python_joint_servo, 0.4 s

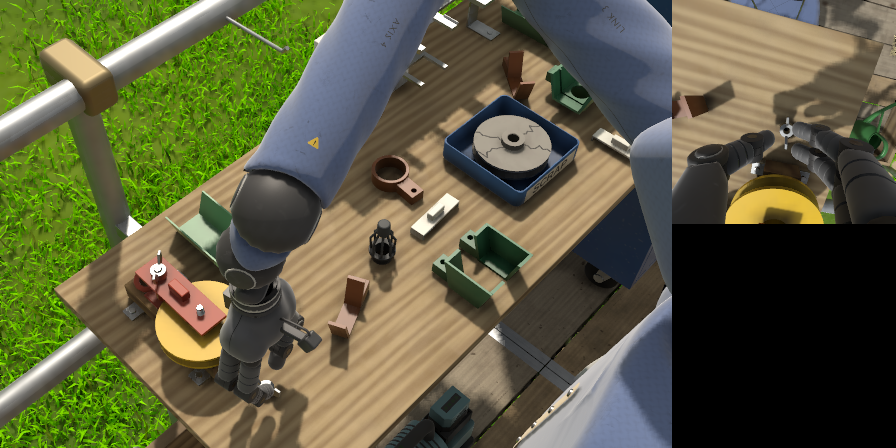R joints 123 0 -105 121 -60 21 109, 474 195 50, 0 1 -100, -23 97 1, 21, tips 0 -24 176, 15 20 178, -15 21 177. Torso joints 443. Camera 1 493 1066, 46 -41 -79, -67 -75 0
arm.servo_j([2.153, -0.006, -1.830, 2.110, -1.043, 0.363, 1.906])
arm.gripper.move(0.021)
arm.move_thumb(0.000, -0.024, 0.176)
arm.move_index(0.015, 0.020, 0.178)
arm.move_middle(-0.015, 0.021, 0.177)
torso.move(0.443)

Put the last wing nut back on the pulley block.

arm.servo_j([2.144, -0.010, -1.835, 2.109, -1.041, 0.353, 1.907])
arm.gripper.move(0.024)
arm.move_index(0.015, 0.022, 0.178)
arm.move_middle(-0.015, 0.022, 0.178)
